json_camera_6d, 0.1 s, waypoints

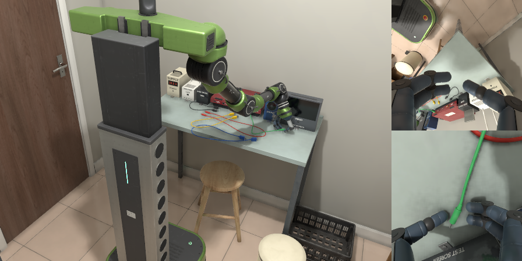R 489 0 1901, 2 83 56, -58 -44 68, 28, tips 0 -23 129, 12 22 131, -12 22 131. L -307 -272 1922, 28 78 57, -21 -53 82, 18, tips 0 18 129, 12 -17 130, -12 -17 130. Base. Camera 1003, 2 -85 -53
{"right": {"position": [0.489, 0.000, 1.901], "rotation": [-0.814, 0.337, -0.473, -0.580, -0.444, 0.682], "gripper": 0.028, "thumb": [0.000, -0.023, 0.129], "index": [0.012, 0.022, 0.131], "middle": [-0.012, 0.022, 0.131]}, "left": {"position": [-0.307, -0.272, 1.922], "rotation": [-0.937, 0.348, -0.013, -0.207, -0.527, 0.825], "gripper": 0.018, "thumb": [0.000, 0.018, 0.129], "index": [0.012, -0.017, 0.130], "middle": [-0.012, -0.017, 0.130]}, "base": [0.000, 0.000, 0.000]}

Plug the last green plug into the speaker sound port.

{"right": {"position": [0.489, 0.007, 1.905], "rotation": [-0.814, 0.337, -0.473, -0.580, -0.446, 0.682], "gripper": 0.028, "thumb": [0.000, -0.024, 0.130], "index": [0.012, 0.022, 0.131], "middle": [-0.012, 0.022, 0.131]}, "left": {"position": [-0.307, -0.272, 1.922], "rotation": [-0.935, 0.353, -0.022, -0.218, -0.527, 0.821], "gripper": 0.018, "thumb": [0.000, 0.018, 0.129], "index": [0.012, -0.017, 0.131], "middle": [-0.012, -0.017, 0.131]}, "base": [0.000, 0.000, 0.000]}
